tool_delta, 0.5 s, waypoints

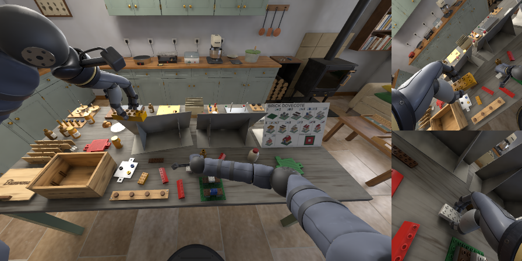R -13 676 405, -1 100 0, -8 0 100, 26, tips 15 26 124, 23 67 125, 6 66 126, -10 40 64, -21 39 58. L -202 228 327, 0 100 0, -14 0 -99, 25, tips 15 -26 124, 23 -67 125, 6 -67 125, -10 -43 56, -22 -42 51. Base. Head 0 43. Camera 710, 0 68 73, 100 0 0

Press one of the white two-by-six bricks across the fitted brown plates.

R477480431501500444485t503534486i498482494m499481492r500500495l501500496 L500500500500500500485t503467487i498517494m499518493r500500500l500500500 B500500500 E501500
